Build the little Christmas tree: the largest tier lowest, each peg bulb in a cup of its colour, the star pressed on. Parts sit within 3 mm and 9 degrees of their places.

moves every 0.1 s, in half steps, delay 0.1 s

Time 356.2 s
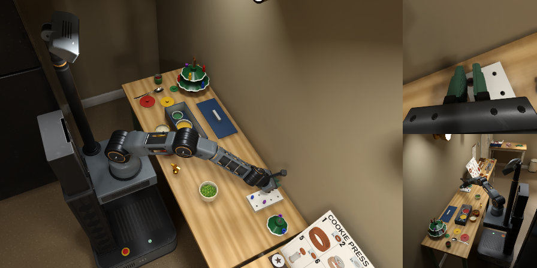C552 R605826435573566517522500403013e494757441

R460440540
R457452564500498498500
R455466580
R460476595500496500500
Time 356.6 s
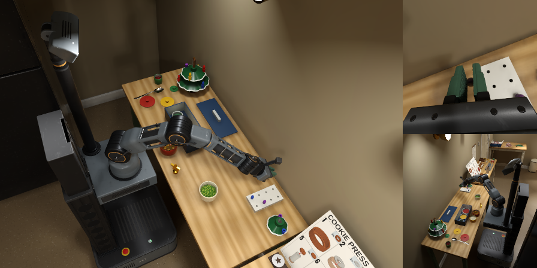C552 R597814445574565517523500403013e487743445

R462480602500494500500
R462482606500494500500
R462482606500494500500
R460482606500494500500
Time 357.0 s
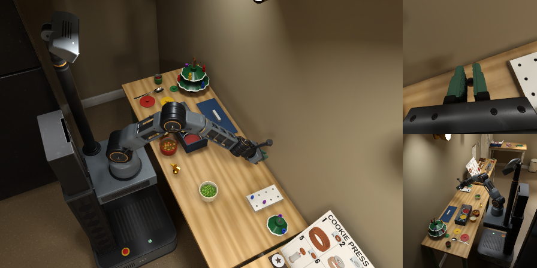C552 R589810466574565520526500403013e481734454

R458484603498494500500
R458484603498492500500
R456482603498492498500
R454482602498492498500
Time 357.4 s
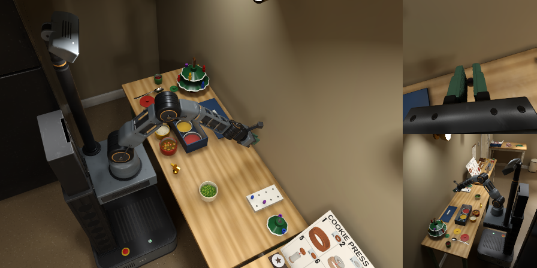C552 R580807488573565523531499405013e475728463

R452484602498490498500
R450486602498490498500
R449486599498490498500
R447484599498490498500
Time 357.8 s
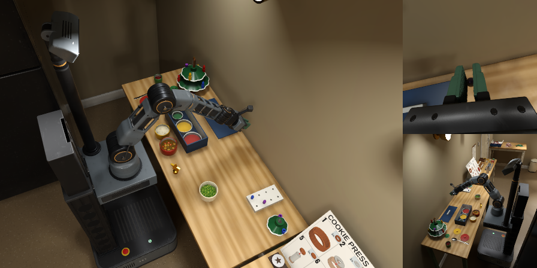C552 R570803509572564526537496407013e469725470

R445484596498490500500
R443484598498490500500
R441484597498490500500
R439484595500488500500
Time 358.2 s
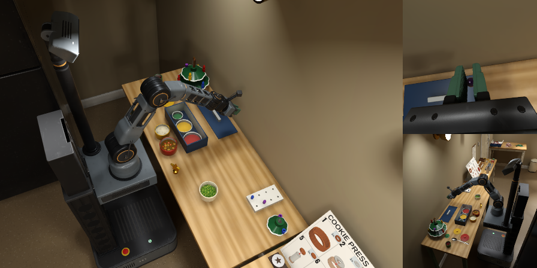C552 R558800529571563530543495410013e463723477

R436484592500488500500
R434484592500490498500
R433484589500490498500
R431484589500490500500
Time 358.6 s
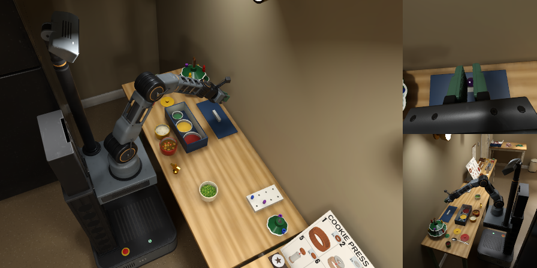C552 R545797549569563535549494413013e457722483

R429484586500490500500
R427484586500490500500
R425484586500488500500
R426484584500490502500
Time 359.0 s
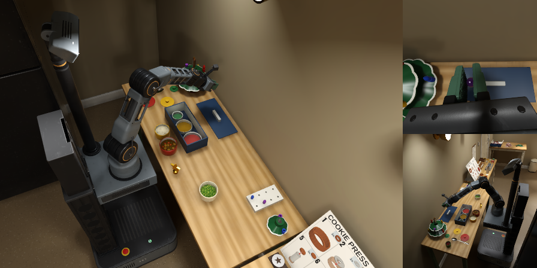C552 R530793567567563540556494417013e451721488

R424484581502490502500
R420484580502490502500
R418482580502490502500
R417482577502492502500
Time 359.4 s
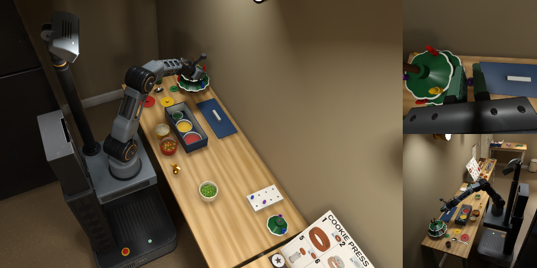C552 R514790584563564545561495421013e446723494

R417484576501492504500
R420484574501492504500
R425488575503492505500
R442504575503494505500
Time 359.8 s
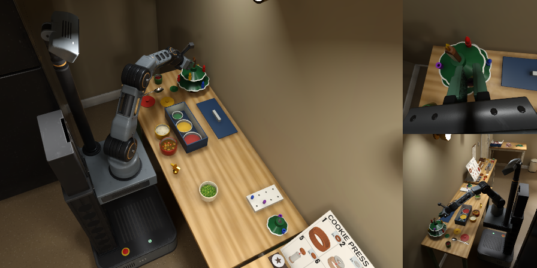C552 R497786600558565549566497425013e441725500

R464520576501496504500
R491538576
R508550572502498500500
R517552559502498500500
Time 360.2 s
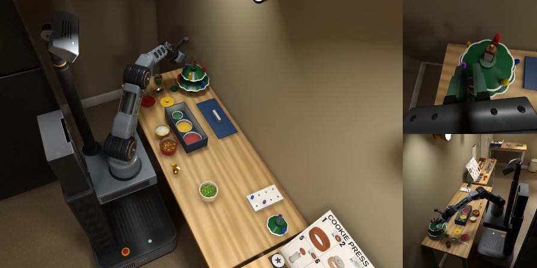C552 R490792616556566550567499426013e439734511

R518544545
R513526525
R506510510
hold
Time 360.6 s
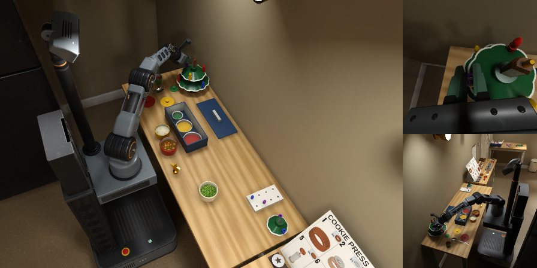C552 R493799624555566551568500427013e442747519

R500500498
hold
R503500503
R505502507
R506504510
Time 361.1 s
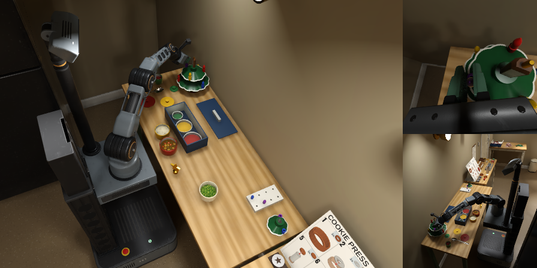C552 R493799624555566551568500427013e442747519

R506502510
R506504508
R505508505
R502510502
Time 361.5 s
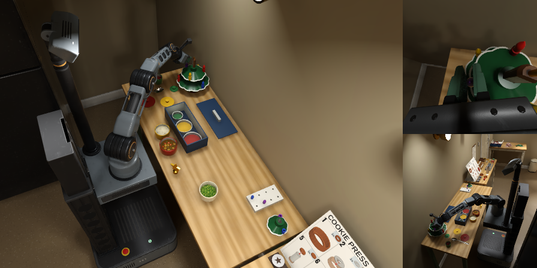C552 R495800626555566551568500427013e443751521

R500512500
R500512500
R500512500
R500512500
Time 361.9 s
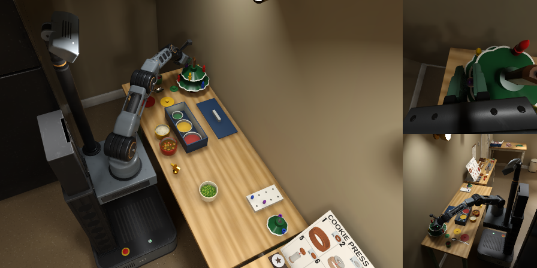C552 R495802626555566551568500427013e443752522

hold
hold
hold
hold
R500500500500500500515
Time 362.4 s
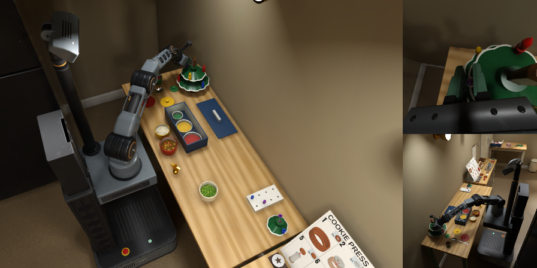C552 R495804626555566551568500427013e443752522

hold
hold
hold
hold
hold
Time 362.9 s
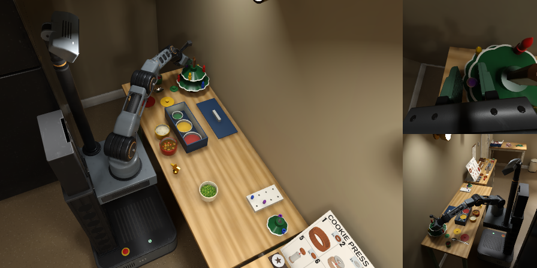C552 R495804626555566551568500427028e443752522

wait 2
R499480494
R495460487
R490438473
R485434460
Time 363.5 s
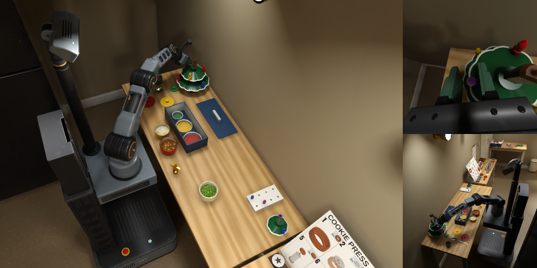C552 R494800625555566551568500427028e443749520

R484434443500502500500
R488446427498506500532
R503470416498510502500
R520494412497514503500
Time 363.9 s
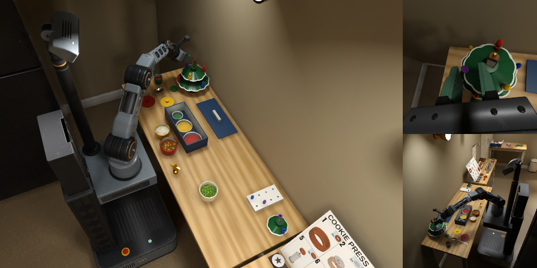C552 R491787614556566550567500426028e440734510

R539516410497520503500
R549532411497524503500
R556542408497526503500
R559544405497526503500
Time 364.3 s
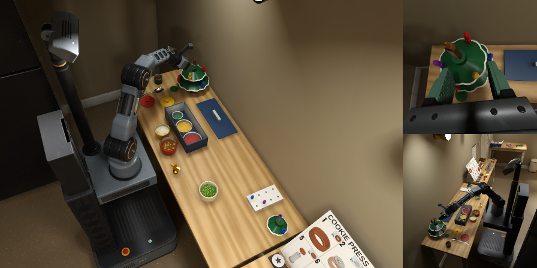C552 R498789596561568542557500418060e440726501

R556542406498526502500
R556542406500528502500
R551540409500526502500
R547538412500524502500
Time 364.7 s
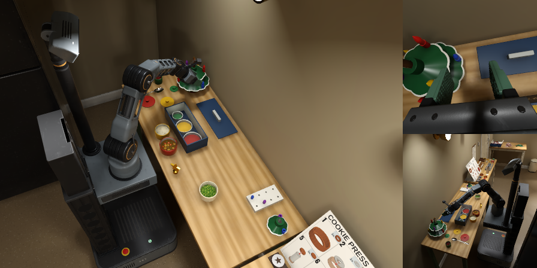C552 R510798576566569530541500409060e443723495

R538532423500520502500
R530524439500518502500
R516514467
R505506487
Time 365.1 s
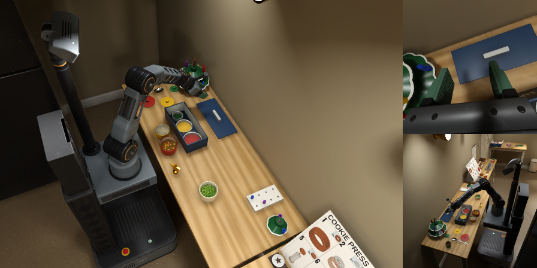C552 R518805560569570520527501404060e446722492

hold
hold
hold
B500500504
B499500512
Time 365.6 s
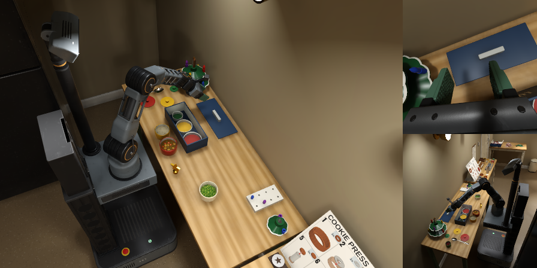C552 R519805559569570518525501403060e447722491

B498500523
R500500502 B497500533
B496500542
R499500502 B495500549
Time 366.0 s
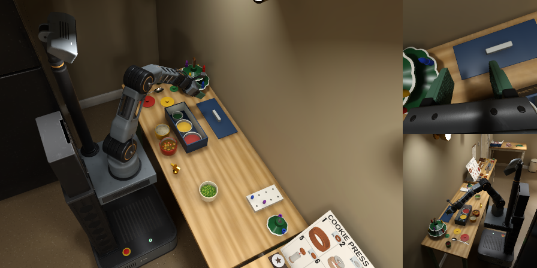C552 R512805564568570522530501405060e444722493

R497498501 B494500557
B494500563
R498500499 B493500569
R498500499 B493500575
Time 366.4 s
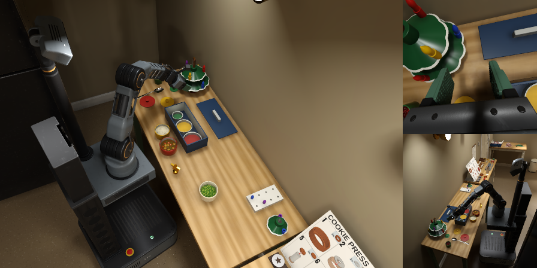C552 R490805578563570532545501411060e434722497

B492499580
B492499583
B492499585
B492499586
